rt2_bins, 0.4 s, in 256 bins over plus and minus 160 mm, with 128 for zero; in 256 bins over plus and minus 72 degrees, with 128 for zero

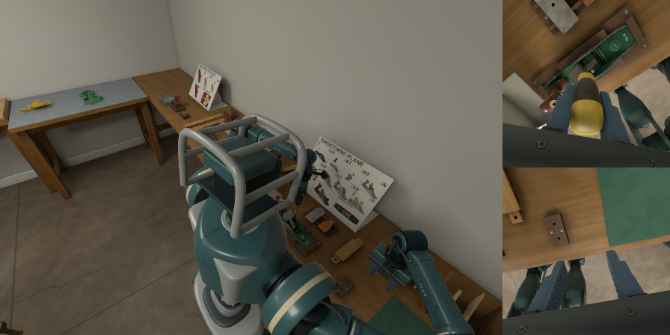R 370 -267 1068, -1 1 -100, 1 -100 -1, 50. L 399 139 1063, 0 0 -100, -76 -65 0, 29. Base. Camera -167 -328 1826, 43 63 -65, 83 -56 0

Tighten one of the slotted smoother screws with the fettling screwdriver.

0 128 128 128 128 128 128 140 129 129 128 128 128 128 252 128 128 128
